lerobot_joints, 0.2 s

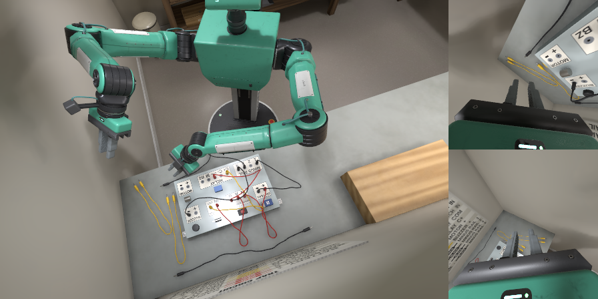R joints 133 37 -101 90 -99 92 70, 674 -254 478, 65 -27 -71, -39 -92 0, 22. L joints 106 11 -105 94 -98 38 -117, 620 -168 168, 36 -59 -73, 55 76 -35, 22. Torso joints 554. Base. Camera 828 176 1033, -36 -17 -92, -21 97 -10
{"right_j1.pos": 133.2, "right_j2.pos": 36.8, "right_j3.pos": -100.7, "right_j4.pos": 89.8, "right_j5.pos": -99.0, "right_j6.pos": 92.5, "right_j7.pos": 70.2, "right_grip.pos": 20, "left_j1.pos": 105.7, "left_j2.pos": 11.1, "left_j3.pos": -104.8, "left_j4.pos": 93.6, "left_j5.pos": -97.8, "left_j6.pos": 38.2, "left_j7.pos": -116.9, "left_grip.pos": 20, "t1.pos": 553.5, "forward.pos": 0.0, "left.pos": 0.0, "turn_left.pos": 0.0}

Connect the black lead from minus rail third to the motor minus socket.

{"right_j1.pos": 133.3, "right_j2.pos": 36.7, "right_j3.pos": -100.6, "right_j4.pos": 89.5, "right_j5.pos": -98.9, "right_j6.pos": 92.5, "right_j7.pos": 70.0, "right_grip.pos": 20, "left_j1.pos": 105.1, "left_j2.pos": 3.8, "left_j3.pos": -107.1, "left_j4.pos": 86.0, "left_j5.pos": -99.5, "left_j6.pos": 36.1, "left_j7.pos": -134.6, "left_grip.pos": 20, "t1.pos": 551.9, "forward.pos": 0.0, "left.pos": 0.0, "turn_left.pos": 0.0}
